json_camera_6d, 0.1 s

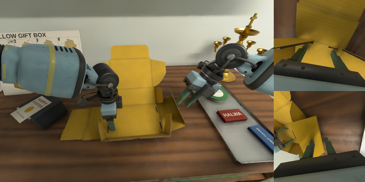R 184 44 465, -42 71 57, 90 26 34, 34. L -100 116 497, -1 75 66, -11 -66 75, 80. Base. Head -8 41. Camera 430, 0 -75 -66
{"right": {"position": [0.184, 0.044, 0.465], "rotation": [-0.094, -0.658, 0.747, 0.903, 0.259, 0.341], "gripper": 0.034}, "left": {"position": [-0.100, 0.116, 0.497], "rotation": [-0.994, 0.068, -0.087, -0.110, -0.655, 0.747], "gripper": 0.080}, "base": [0.000, 0.000, 0.000], "head": [-0.145, 0.722]}

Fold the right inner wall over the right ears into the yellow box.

{"right": {"position": [0.209, 0.058, 0.483], "rotation": [-0.093, -0.654, 0.751, 0.882, 0.296, 0.368], "gripper": 0.035}, "left": {"position": [-0.099, 0.124, 0.507], "rotation": [-0.994, 0.066, -0.083, -0.106, -0.657, 0.747], "gripper": 0.080}, "base": [0.000, 0.000, 0.000], "head": [-0.145, 0.722]}
